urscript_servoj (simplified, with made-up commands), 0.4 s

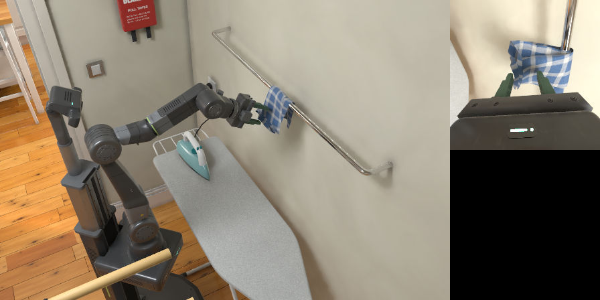R joints -44 -1 71 1 50 -91, 458 298 1440, 61 61 -50, 35 36 87, 50. Torso joints 468. Camera 732 -902 2372, -24 70 -67, 95 31 -3
servoj([-0.7676, -0.0141, 1.2369, 0.0168, 0.8728, -1.5947])
rq_move(139)
set_torso([0.468])

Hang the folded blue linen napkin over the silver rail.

servoj([-0.7660, -0.0377, 1.2366, 0.0180, 0.8966, -1.5962])
rq_move(111)
